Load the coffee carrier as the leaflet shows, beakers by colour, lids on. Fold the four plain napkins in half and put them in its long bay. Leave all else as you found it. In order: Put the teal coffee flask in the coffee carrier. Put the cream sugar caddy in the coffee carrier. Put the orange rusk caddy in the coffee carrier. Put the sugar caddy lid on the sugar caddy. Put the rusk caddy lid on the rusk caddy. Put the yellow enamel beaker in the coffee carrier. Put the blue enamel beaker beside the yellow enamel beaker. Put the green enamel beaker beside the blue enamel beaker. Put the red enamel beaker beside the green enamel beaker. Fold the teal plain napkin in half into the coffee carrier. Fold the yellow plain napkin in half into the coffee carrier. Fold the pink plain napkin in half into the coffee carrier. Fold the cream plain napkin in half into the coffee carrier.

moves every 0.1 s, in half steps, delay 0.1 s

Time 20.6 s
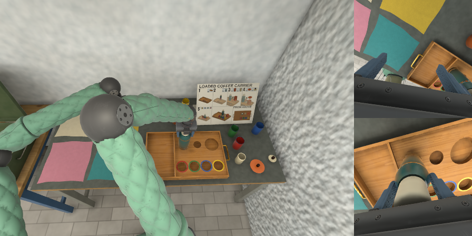C555 R517730378501600500600499504072e461587304 L429697386500600500594500534110e331659310

hold
hold
hold
R498496498500500500520
R498496498
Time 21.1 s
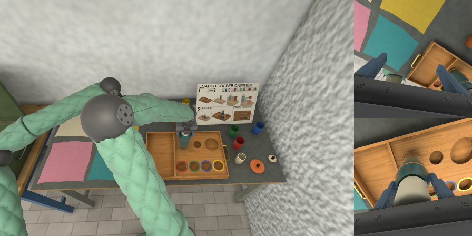C555 R517730378501600500600499504072e461587304 L430697386500600500594500534110e331659310

hold
hold
hold
hold
hold
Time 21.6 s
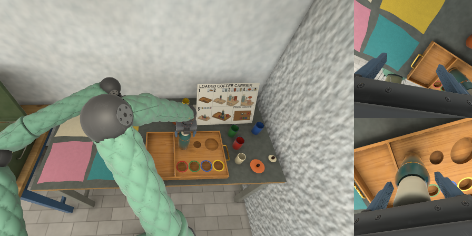C555 R517730378500600500600500504092e461587304 L429697386500600500594500534110e331659310

hold
hold
hold
R500496496
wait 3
R500490498
R500480498
R500464496
R500450496e489498487
R500438498e498488478
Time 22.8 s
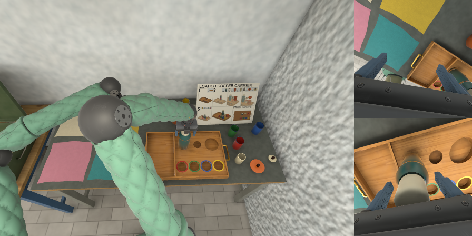C555 R517725378500600500600500504092e459585300 L430697386500600500594500534110e331659310

R502430498e505484475
R504428500e509482475
R510428503500500500495e514484478
R523432506e503496494
R535432510500500500491e497504506
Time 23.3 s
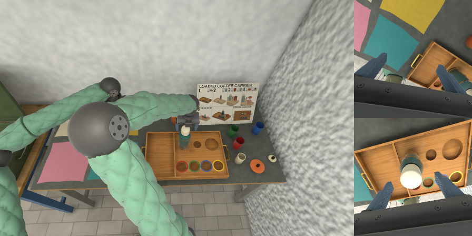C555 R519708378500600500600500504086e462579290 L429697386500600500594500534110e331659310

R542436514
R542446514e500512522
R533462508e497514525
R521474506e499512524
R508486501e500508520
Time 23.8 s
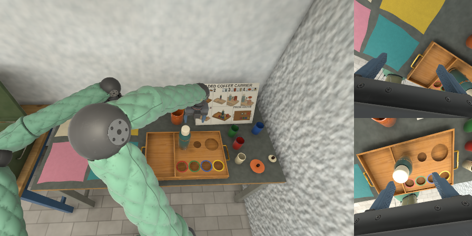C555 R528696382500600500600500504082e463579291 L430697386500600500594500534110e331659310

R502492498500500500497e498510518
hold
hold
hold
R500498498
hold
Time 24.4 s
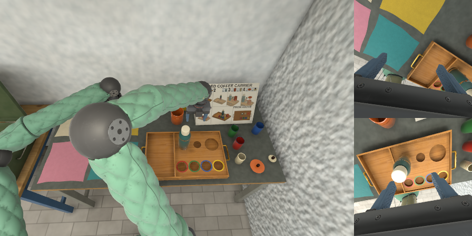C555 R529695382500600500600500504079e463579291 L429697386500600500594500534110e331659310

hold
hold
R502498496502496500500e494512519
R507500493502492500500e490514523
R517506490502488502500e491516529
R527508487502482504500e498518534
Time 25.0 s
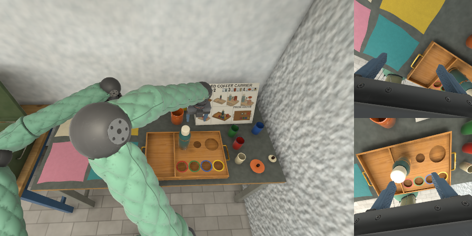C555 R530696382500600501600500508079e462580292 L429697386500600500594500534110e331659310

R536514482502476504500e508514535
R544518479504470504500e518510536
R548520479504468504500e526508537
R550520478504466504500e530510539
R548518479504466504500e525514542
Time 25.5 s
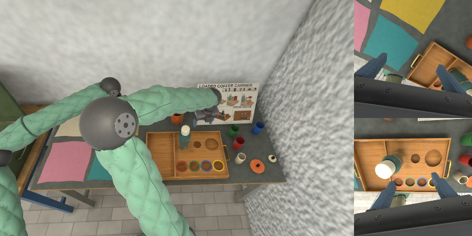C555 R541701378496600503595503532079e468580298 L430697386500600500594500534110e331659310

R548518477504466504497e515522549
R548518477504464504497e514526553
R550520478504464504500e527520549
R550520478505464506500e533518549
R552520476505466506500e547510541
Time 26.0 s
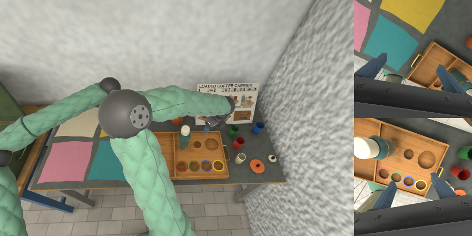C555 R554706373491599505580505560076e476582306 L429697386500600500594500534110e331659310

R550520475504466504500e560502530
R548520477504466504500e559504528
R548520477504466504500e550514537
R548520477504466504500e545520541
R550518477504464504500e558512534
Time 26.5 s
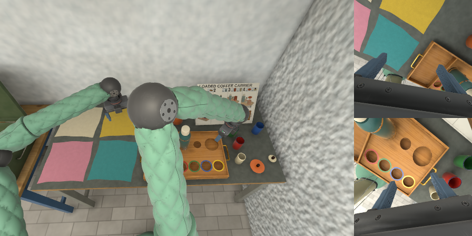C555 R567713367485599505558505581076e490582311 L430697386500600500594500534110e331659310

R548520477505466506497
R550518476505466506500
R550520476506466503500
R550518476506466503500
R550520477504466504500
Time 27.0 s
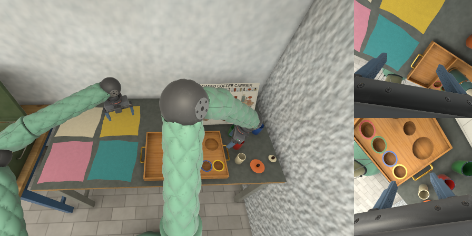C555 R580719362479598503530503595073e512580311 L430697386500600500594500534110e330659310

R550520476504466504500
R548522479504466504500
R546526479504470504500
R540532482502478502500e572522512
R536540484502486502500e564526519
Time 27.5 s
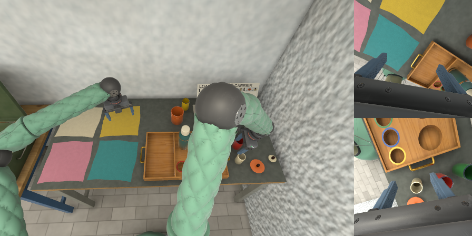C555 R592726357475597500502500600073e532582310 L430697386500600500594500534110e330659310

R535546486502490502500e559532528
R531550489e552536535
R525552491e548538535
R521546492e542536532
R517536492e533532529
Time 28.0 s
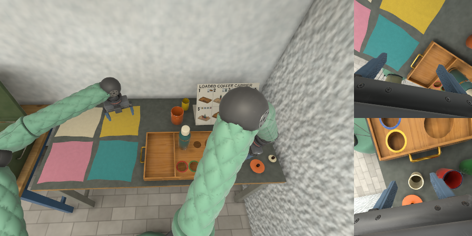C555 R601739355474596499496500600073e546588314 L430697386500600500594500534110e330660310

R511522493e521526524
R508512495e512520521
Re506516517
R500498498
hold
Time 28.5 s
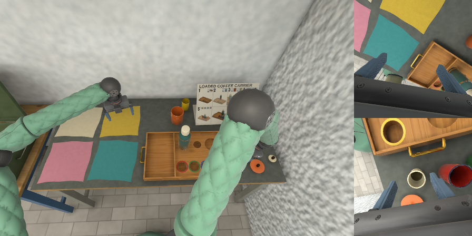C555 R603744354474597499496500600073e549591315 L429697386500600500594500534110e330659310

hold
R500502500
R502510502
R504522504
R504532504500498498500
R502538502
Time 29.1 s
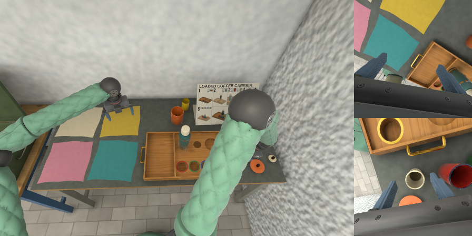C555 R604749355474597499496500600073e552594318 L430697386500600500594500534110e330660310

R500540500
R500538498
R500536498500500500500e527534525
R500528496
R500516498
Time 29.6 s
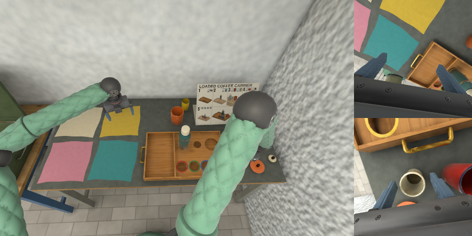C555 R604759355474597499495500600073e558599322 L430697386500600500594500534110e330659310

hold
R498498498
hold
hold
R500496496500500500460
R500496496500500500460
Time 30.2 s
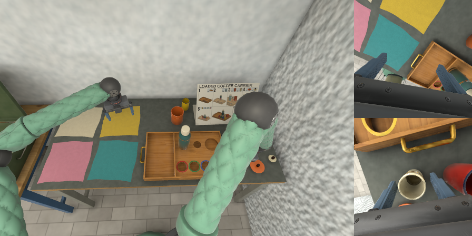C555 R604760355475597499495500600073e558600322 L429697386500600500594500534110e330659310

R500496498500500500460
R498496498500500500460
R498496498500500500490
R500496498500500500490
R500496498500500500490
hold
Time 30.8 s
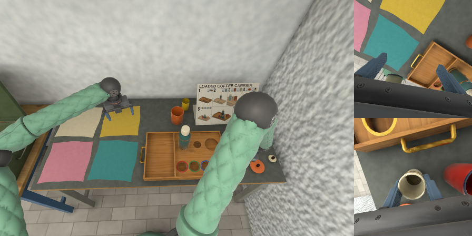C555 R604760355474597498495501600046e558600322 L430697386500600500594500534110e330659310

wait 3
R500488496
R500476496
R498458498
R498444498
R496428498
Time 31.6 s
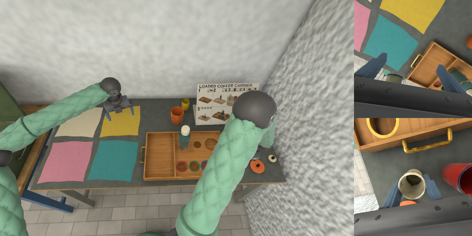C555 R604753356474597498495500600046e554596320 L430697386500600500594500534110e330659309

R492424499
R476432505e457476491
R461452510e459484496
R444472518e453492509
R426484526
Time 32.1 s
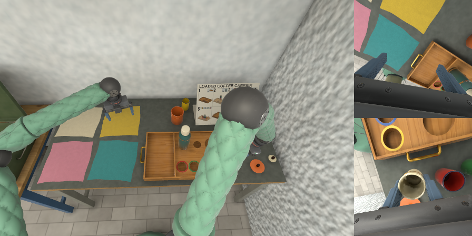C555 R597740358475597498495500600046e542588316 L430697386500600500594500534110e330660310

R415494529
R411498530
R413496530
R411496530
R413498530e450506518
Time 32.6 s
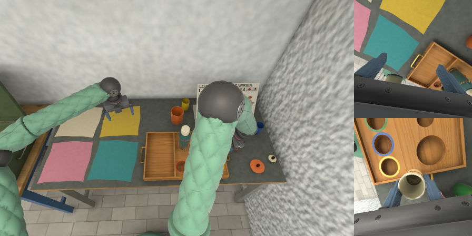C555 R575739366475597498495501600046e526586318 L429697386500600500594500534110e330659310

R411498532
R411498530
R411498530
R411498530
R416500527
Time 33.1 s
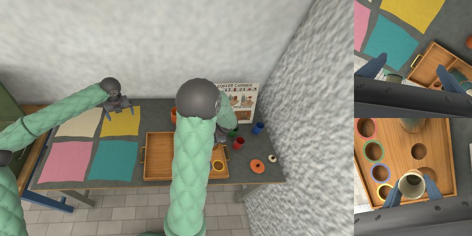C555 R552740375475597498495501600046e512586319 L429697386500600500594500534110e330659310

R430508522
R447516516e479518524
R465524508
R478530502
R486530500
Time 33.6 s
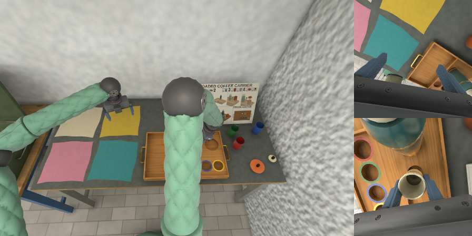C555 R540746379474597498495501600046e507589322 L430697386500600500594500534110e331659310

R492526499
R494518497
R496510496
R498502496
hold
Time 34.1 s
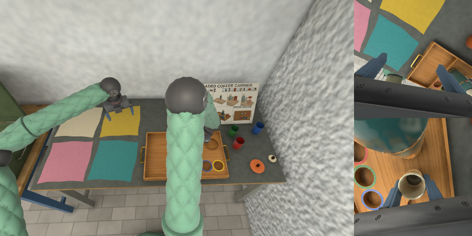C555 R538751379474597498495501600046e508591325 L429697386500600500594500534110e330659310

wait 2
R500496498
R502498500
R504500500
R504502502
R504504500
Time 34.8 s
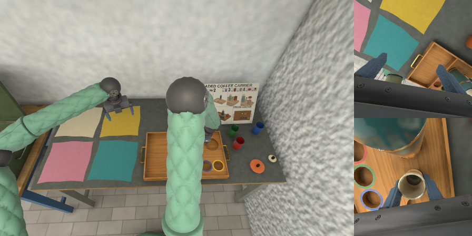C555 R539752379474597498495501600046e509592326 L430697386500600500594500534110e330659310

R502506500
R500506498
R498506498
R498508496
R500508496
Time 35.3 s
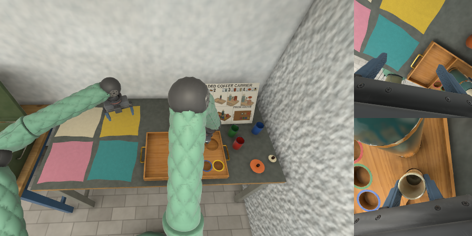C555 R539754380474597498495501600046e510593328 L430697386500600500594500534110e330659310

R500508498
R500508498
R500508498
R500508498
R498506498
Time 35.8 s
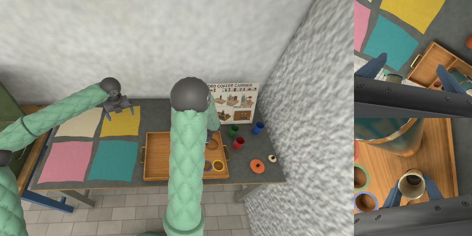C555 R539757380474597498495500600046e511595329 L430697386500600500594500534110e330659310

R498496498
hold
hold
R500496496
hold
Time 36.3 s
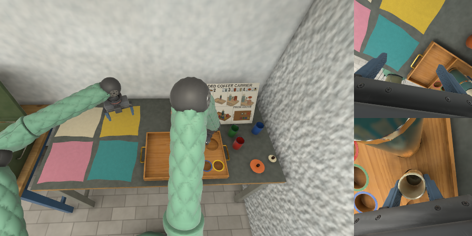C555 R539757380474597498495501600046e511595329 L430697386500600500594500534110e331659310

hold
R500496496500500500520
hold
hold
hold
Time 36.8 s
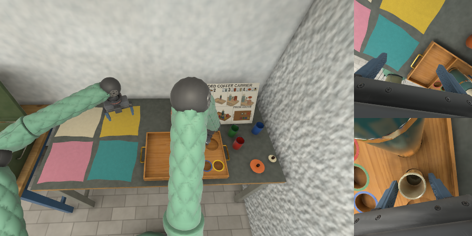C555 R539757379474597498495501600066e511595329 L430697386500600500594500534110e330659310

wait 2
R500490498
R500480498
R502464500
R504450498
R506436497
R506430497502502498503
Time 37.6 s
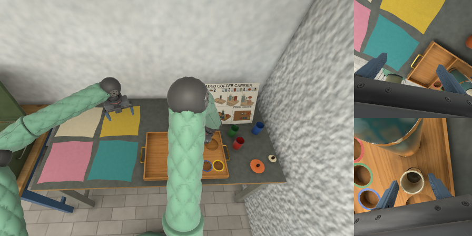C555 R540750380474597498495500600066e507590324 L430697386500600500594500534110e330659310

R506420499502506498500
R506412499500510496506e435486475
R508406499499514494500e413492475
R506402499499518490504e382508485
R506398499499522490500e385510482
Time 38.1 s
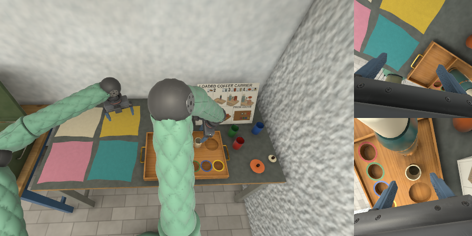C555 R542729380478597501503500600077e489584314 L430697386500600500594500534110e330659310

R502398500499522490504
R500408504499524492500
R497426510499526492503
R486448522499528494500
R473470531497530494503
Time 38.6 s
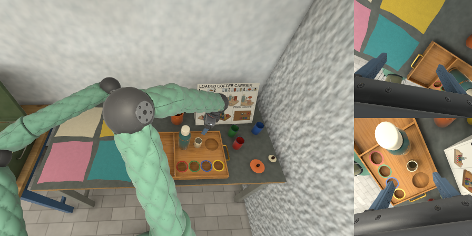C555 R542706382486599504525500597084e469585307 L430697386500600500594500534110e331659310

R464486538496534496500e443542528
R460494541496536496504
R462496540498536496500
R462496542498534496503e451548531
R460496543498536498500e471536525
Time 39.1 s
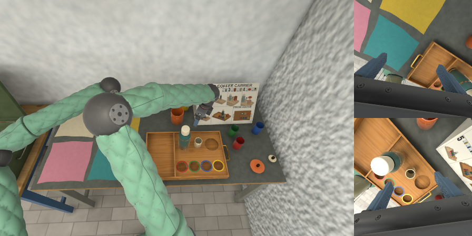C555 R533704393491600504553501585094e455595311 L429697386500600500594500534110e331659310

R460496541498534498504e486522520
R460498541498536496500e492518519
R462496542498534496503e496518519
R460496543498534498500e498520520
R460496543498536498503e498520522
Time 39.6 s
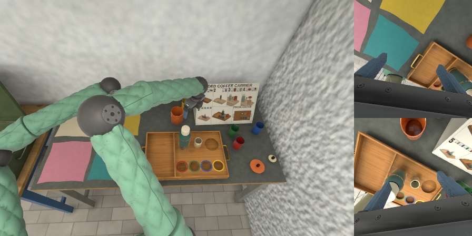C555 R523704404495600504577502564101e452597312 L430697386500600500594500534110e331659310

R460496543498536496500e495520527
R460496543498536496504e485532530
R460496541498534496500e483536532
R460500541498534498500e480544536
R466506540498532498500e478548541
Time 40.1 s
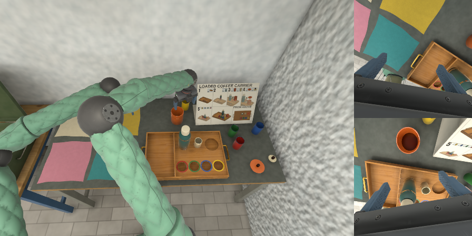C555 R513704416499600502593500537108e449602316 L429697386500600500594500534110e331659310

R472518535498528498500e479554545
R479534528500522498500e487554544
R485546526500518500500e491554547
R492554521500514500500e497552549
R494560521500512500500e499552550
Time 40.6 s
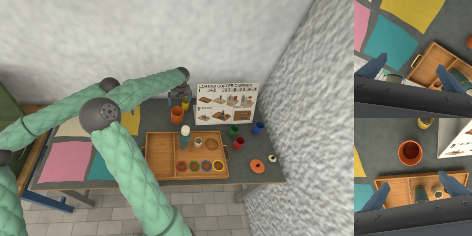C555 R508713425500600500599500516108e445612324 L429697386500600500594500534110e331659310

R494562521502510500500e501554548
R492562521502510500500e501554548
R494554517500510500500
R496546515500510500500
R497532510502506500500
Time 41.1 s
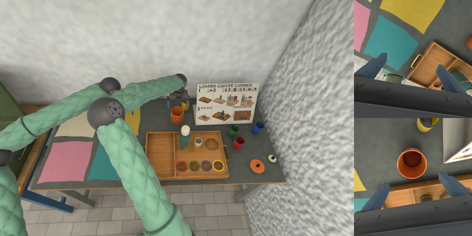C555 R506729430500600500600500507108e445621332 L429697386500600500594500534110e331659310

R499518506502504500500
R498506500
hold
hold
hold
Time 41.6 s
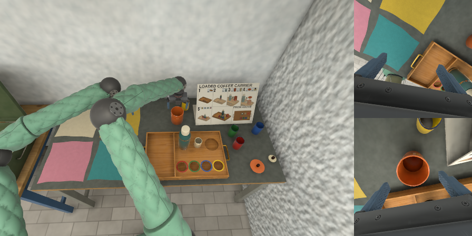C555 R506733432500600501600500504108e445623333 L429697386500600500594500534110e331659310

R500500498
R500508498
R500518498
R500526498e511526525
R500534496
R500534496
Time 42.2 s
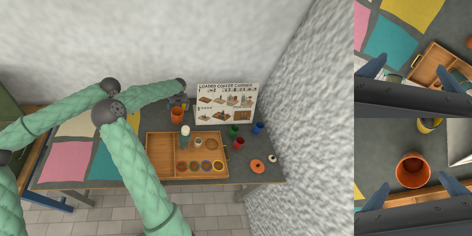C555 R506738432500600501600500504108e446625335 L429697386500600500594500534110e331659310

R498536496498500500500
R500534498
R500534498
R500530498e509528523
R498522496e508526521
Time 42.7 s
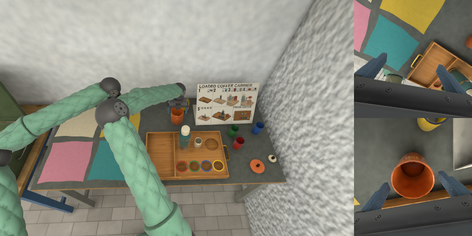C555 R506748432500600499600500504108e446630339 L429697386500600500594500534110e331659310

R500510496e504524518
R500504496
hold
hold
hold
R498496498502500500460
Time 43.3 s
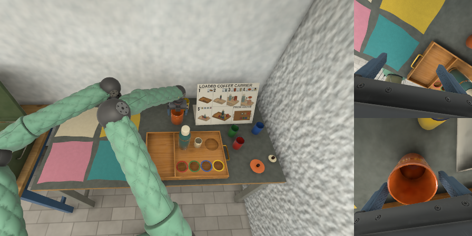C555 R506751432500600500600500504108e446631339 L429697386500600500594500534110e331659310

R498496498502500500460
R498496496500500500460
R500496496500500500460
R500496498500500500490
R500496498500500500490
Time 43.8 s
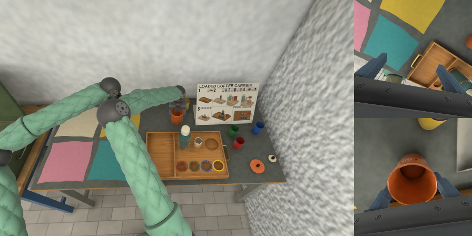C555 R506751432500600500600500504085e446630339 L429697386500600500594500534110e331659310

R500496498500500500490
hold
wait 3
R500488496
R500476496
R499456494
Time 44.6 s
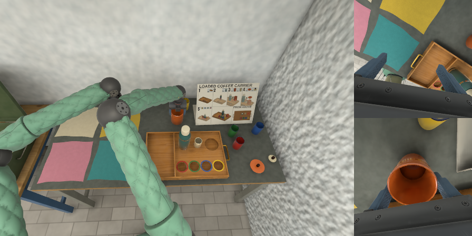C555 R506749432500600500600500504085e446630338 L430697386500600500594500534110e331659310

R499440492
R499422490e501482488
R499418488e502478486
R507418487e505478487
R516430482e505484491
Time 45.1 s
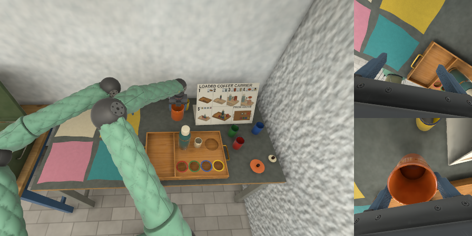C555 R507732430500600500600500504085e445621332 L429697386500600500594500534110e331659310

R533446474e514486498
R551460466e521486504
R566478459e529488511
R575488454e536490514
R581492449e538492516
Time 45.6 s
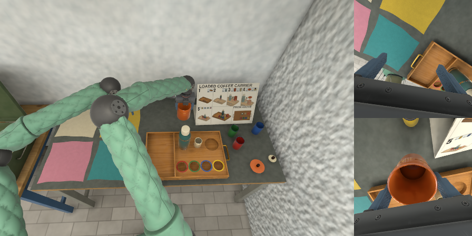C555 R520724421500600500600500504085e451613329 L430697386500600500594500534110e331659310

R581492449e540492516
R581492447e540492516
R576494443e538492514
R572496440e536492512
R569498434e537490510
